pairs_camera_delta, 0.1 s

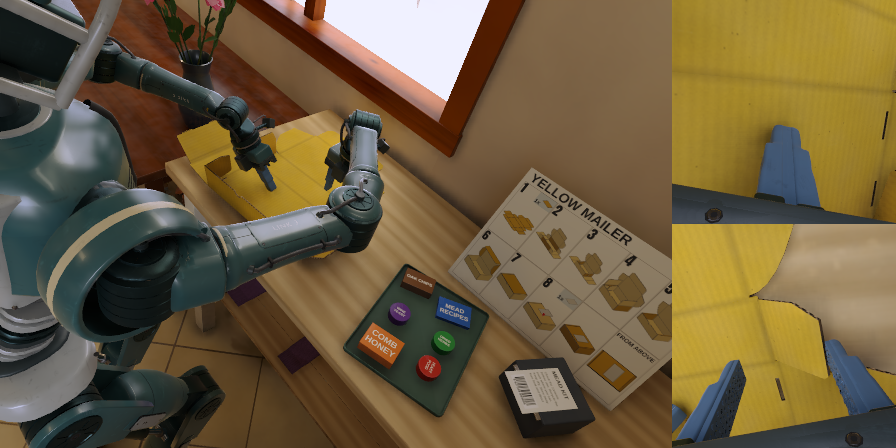R 9 -72 1057, -24 63 74, 72 63 -30, 65. L -167 -99 1108, 33 74 59, 65 28 -71, 0. Base. Camera 773, 18 -67 -71

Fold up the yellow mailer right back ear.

R: position x=-24 y=-23 z=+11 rotation rx=+4.3 ry=-2.5 rz=+2.4 grip=-4 | L: position x=-4 y=+12 z=+10 rotation rx=-0.4 ry=-0.7 rz=+0.8 | base forward=+0 left=+0 turn_left=+0.0
